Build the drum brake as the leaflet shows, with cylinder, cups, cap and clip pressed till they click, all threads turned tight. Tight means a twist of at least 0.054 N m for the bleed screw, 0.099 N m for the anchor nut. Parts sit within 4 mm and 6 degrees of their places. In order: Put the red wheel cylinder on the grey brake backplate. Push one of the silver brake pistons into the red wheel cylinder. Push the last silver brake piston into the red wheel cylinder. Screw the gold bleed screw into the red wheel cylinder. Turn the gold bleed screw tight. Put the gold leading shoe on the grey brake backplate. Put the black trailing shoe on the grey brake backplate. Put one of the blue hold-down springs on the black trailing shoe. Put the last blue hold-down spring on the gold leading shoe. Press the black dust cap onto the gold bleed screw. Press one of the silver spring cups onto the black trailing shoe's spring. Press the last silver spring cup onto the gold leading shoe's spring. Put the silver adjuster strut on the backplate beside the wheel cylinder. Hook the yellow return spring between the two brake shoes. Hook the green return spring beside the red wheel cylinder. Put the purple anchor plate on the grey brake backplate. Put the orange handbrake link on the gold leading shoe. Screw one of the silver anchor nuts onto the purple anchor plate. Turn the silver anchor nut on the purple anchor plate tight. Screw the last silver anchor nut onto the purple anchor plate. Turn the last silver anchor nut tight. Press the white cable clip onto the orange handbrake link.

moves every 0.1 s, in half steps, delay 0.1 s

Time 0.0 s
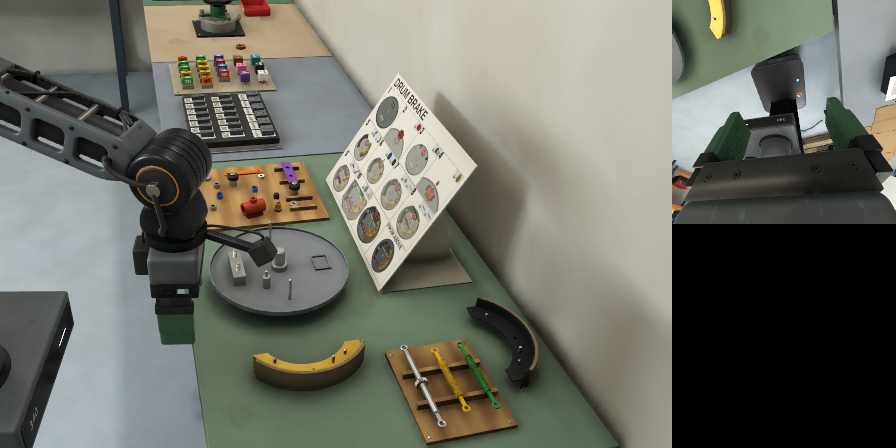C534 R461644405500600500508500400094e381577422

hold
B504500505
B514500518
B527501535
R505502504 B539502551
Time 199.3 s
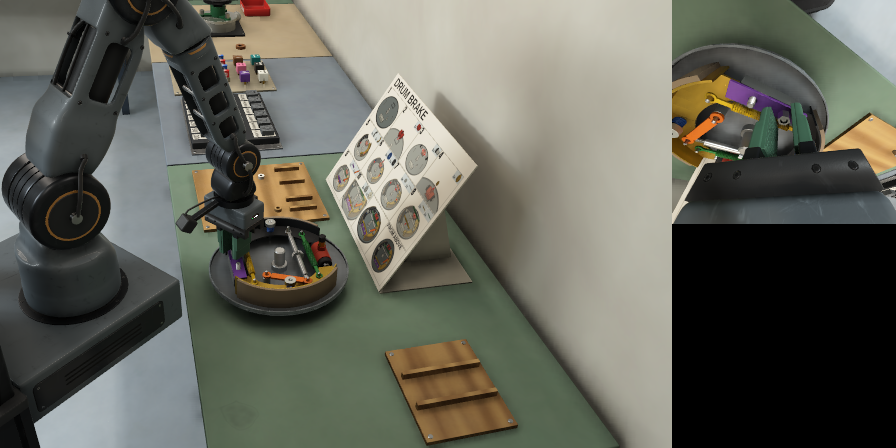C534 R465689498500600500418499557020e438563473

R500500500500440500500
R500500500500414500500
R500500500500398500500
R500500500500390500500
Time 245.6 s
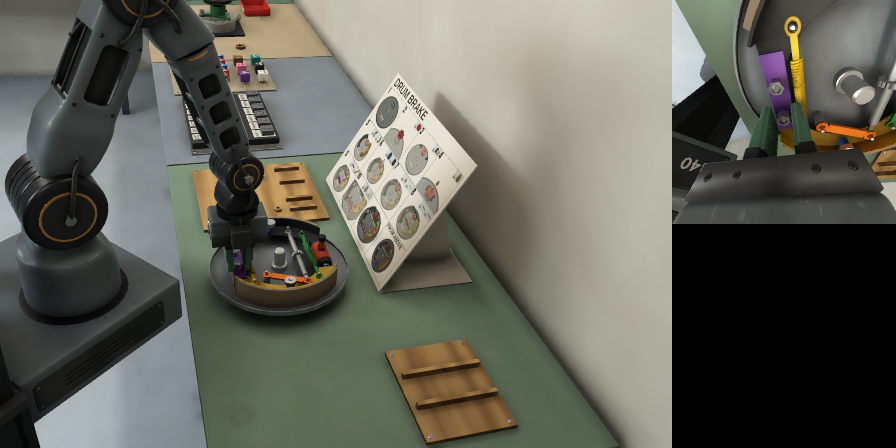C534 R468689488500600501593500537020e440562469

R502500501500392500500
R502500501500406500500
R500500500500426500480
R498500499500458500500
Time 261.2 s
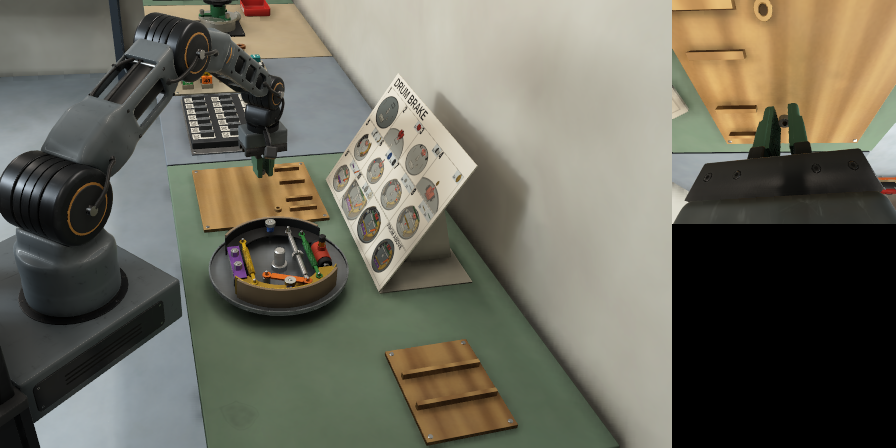C534 R472692576500600501409500459013e441599514

R513472382497498500500
R513474382
R512476380
R512478380
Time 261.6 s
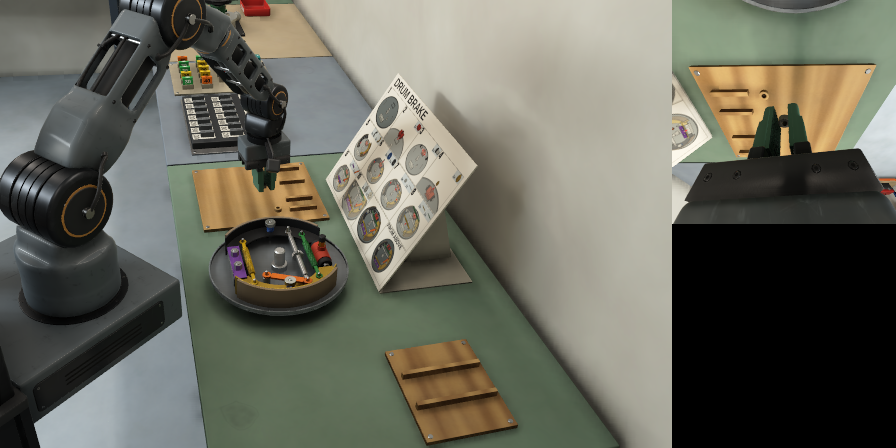C534 R475687553500600500409500458013e442581499

R514480381
R514482381
R512486380
R512488380
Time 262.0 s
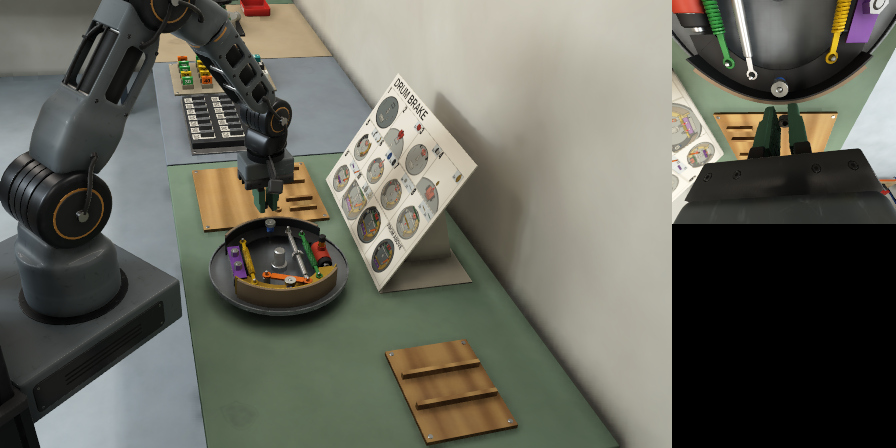C534 R478682523500600500409500458013e441569484

R514490381
R515494379
R514504381
R511514391500498500500
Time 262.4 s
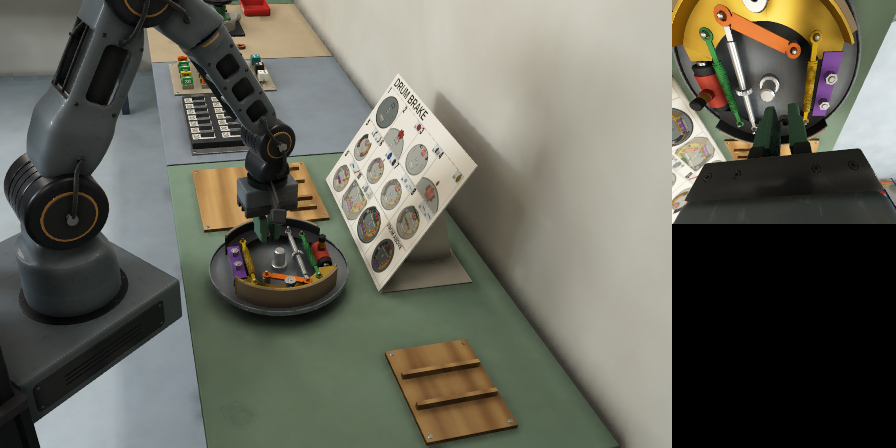C534 R480680496500600500409500458013e440563470

R508524426
R503532465
R503524490
hold
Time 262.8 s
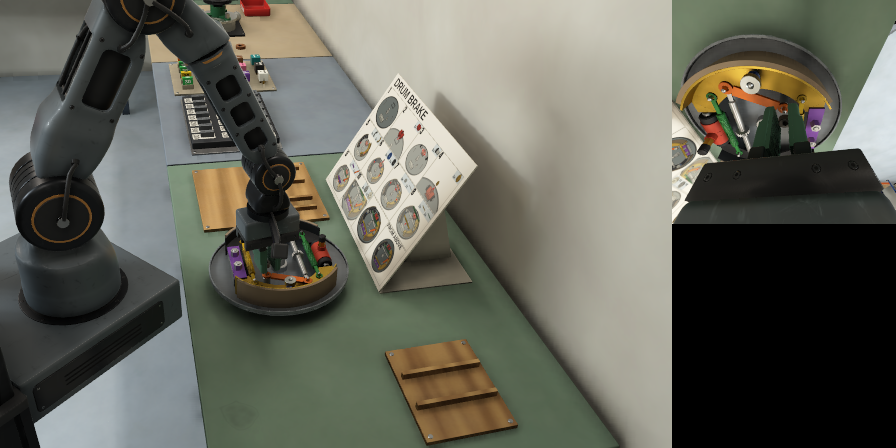C534 R481685483500600501410500457013e443563465

R501502498
hold
R502500501
hold
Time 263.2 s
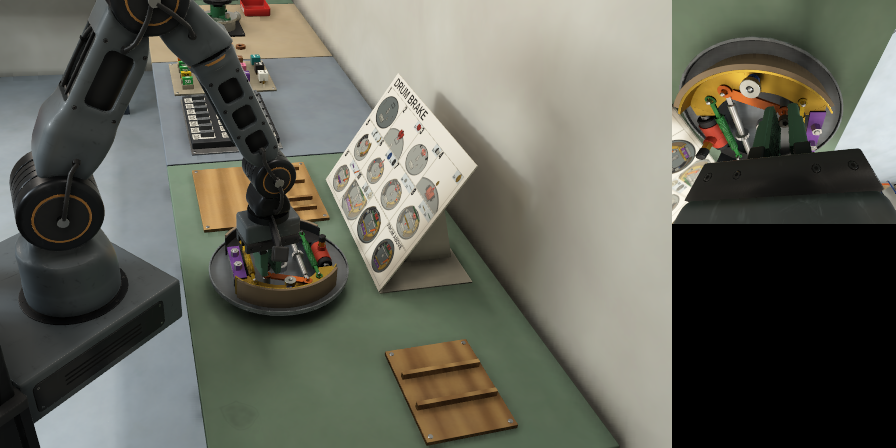C534 R481686483500600500410500457013e444563465

hold
R500504500
R500510500
R500512500
R500512500
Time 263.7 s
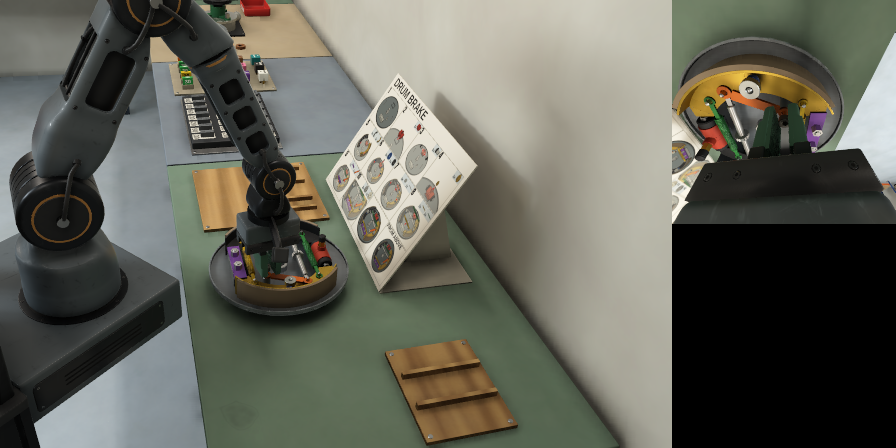C534 R481687483500600500410500457013e445564466

R500514500
R500516500
R500518500
R500522500
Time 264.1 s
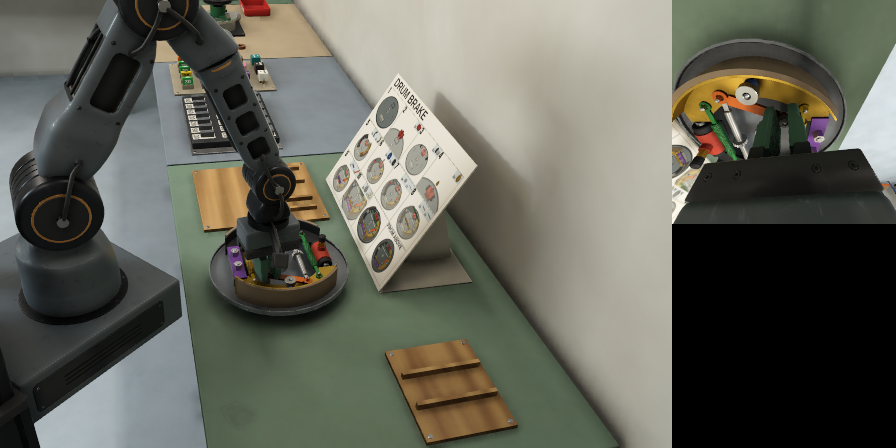C534 R481689483500600500410500457013e447565466

R500522500499502502500
hold
hold
R500512500
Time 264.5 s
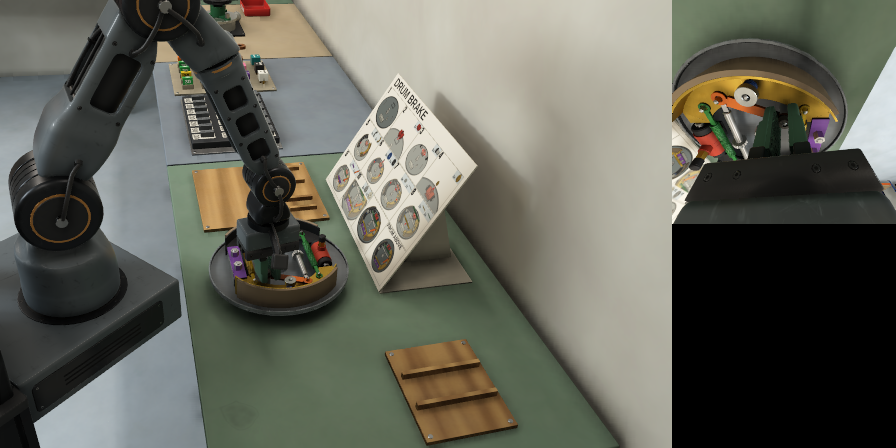C534 R481690483500600501409500458013e447565467

R500506500
R500500500
R500494500
hold
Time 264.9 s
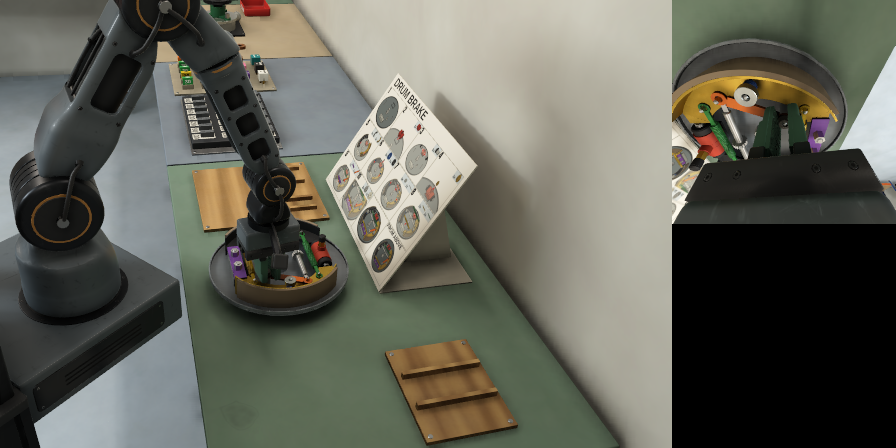C534 R481690483500600500409500458013e447565466

hold
R502494501500500500510
R502494501500500500508
hold
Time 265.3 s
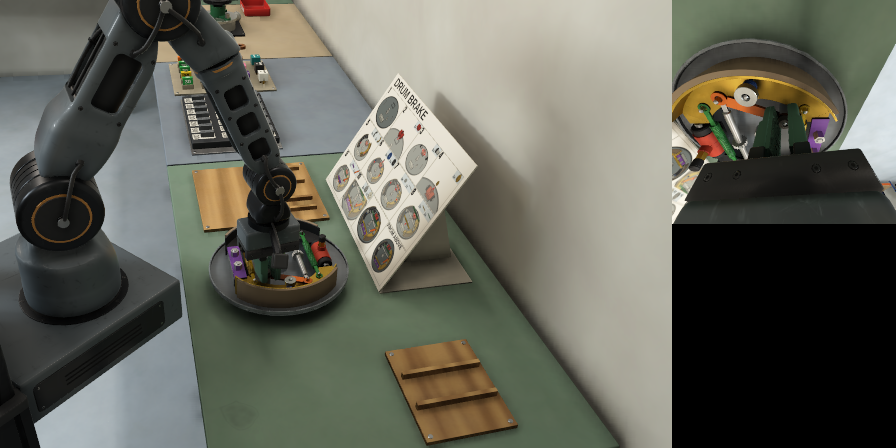C534 R481690483500600500409499458013e447565467

hold
hold
R498500499
R498498499
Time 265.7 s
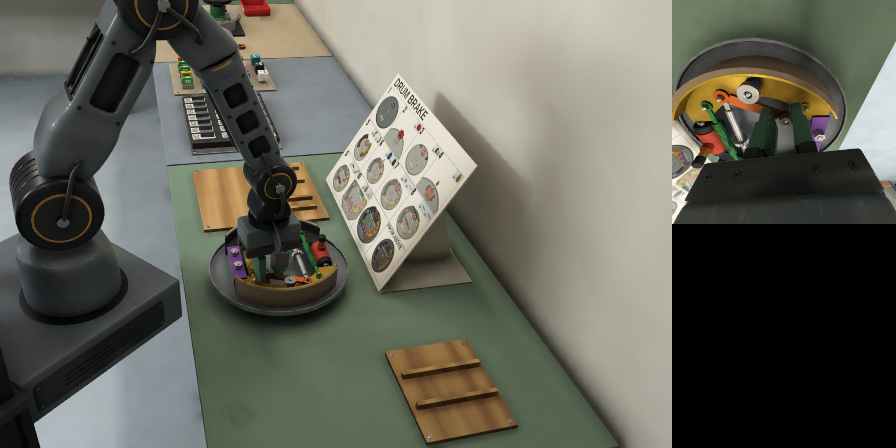C534 R482689483500600500409500458021e447565466

R500480500
R500458503500500500540
R500426510500500500540
R500402517500500500540
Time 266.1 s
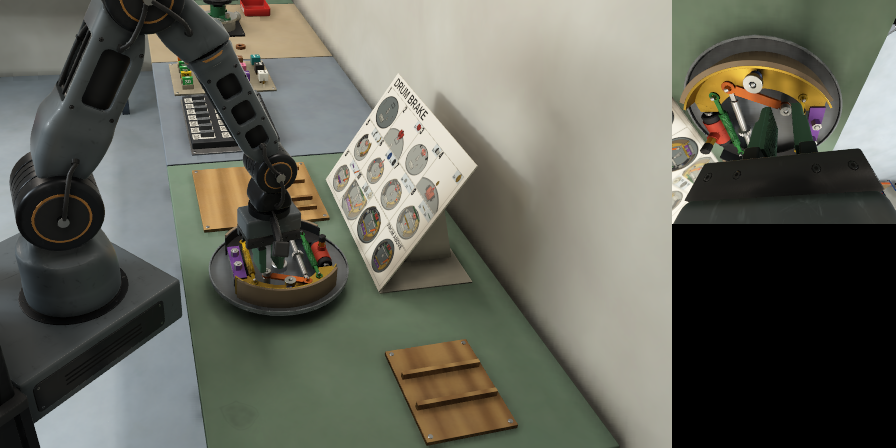C534 R482682483500600500409500458021e443562465

R499390522500500500540
R499394522500500500537
R501416518
R500444513
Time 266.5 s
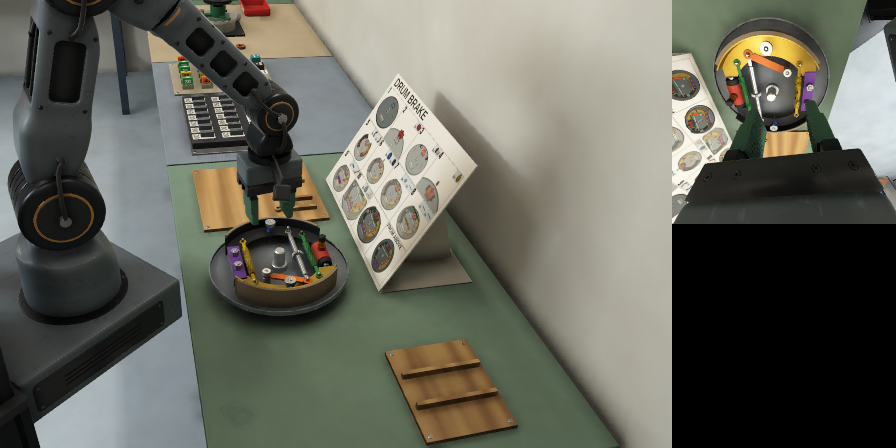C534 R482662488501600500409501458050e426556458

R500474507499500502500
hold
hold
hold
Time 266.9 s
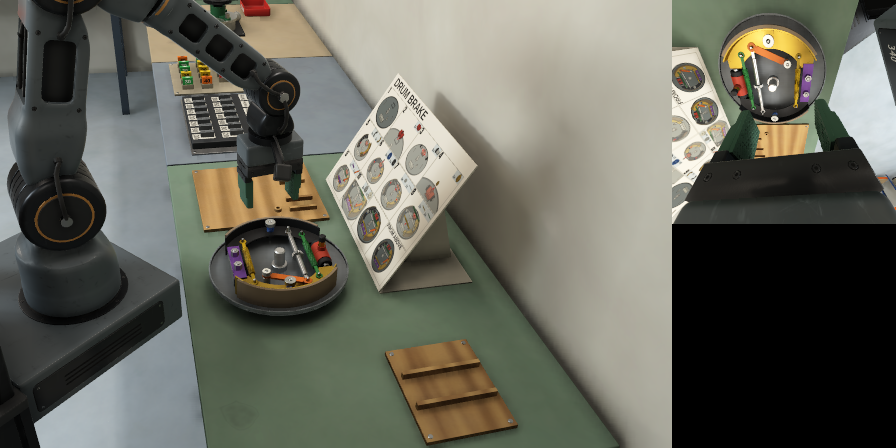C534 R481654489500600500409500458069e422555456

hold
hold
hold
hold
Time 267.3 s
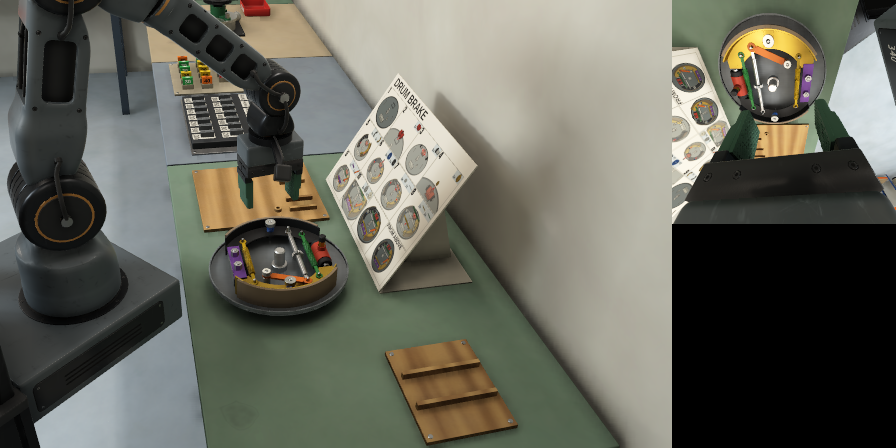C534 R482654489500600500409500458069e422555456

hold
hold
hold
hold
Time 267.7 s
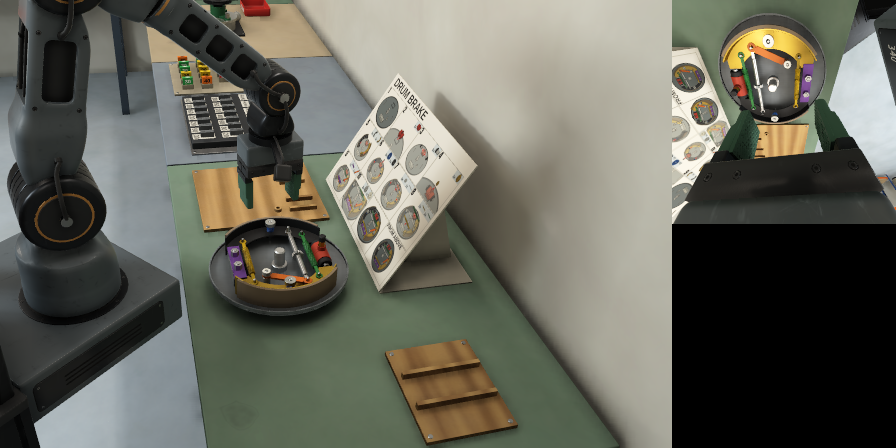C534 R481654489500600500409500458069e422555456

done
